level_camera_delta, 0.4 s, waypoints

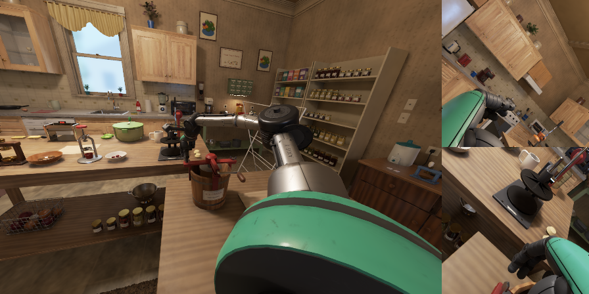R -154 312 666, 1 100 0, -42 0 91, 45, tips 15 16 125, 24 77 126, 6 77 125, -10 40 65, -22 39 57. L -557 142 -66, -45 -9 89, 85 25 46, 96, tips 15 12 123, 21 -106 124, 4 -106 125, -13 -107 122, -28 -104 102. Base. Head -60 18. Camera 1386, 2 35 94, 100 -7 0

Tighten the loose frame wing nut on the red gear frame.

R502498498519405485500t500500500i500500500m500500500r500500501l501500502 L500499500500500500500 B500499500 E501500
